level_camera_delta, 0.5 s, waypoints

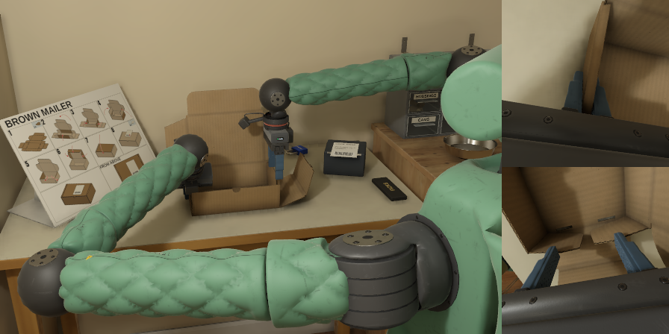R 55 614 1464, -1 100 0, -17 0 98, 79. L -179 670 1427, -10 81 58, 99 0 17, 9. Camera 698, -1 38 92, 100 2 0

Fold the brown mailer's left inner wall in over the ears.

R499511499500500500501 L499510502500500499499
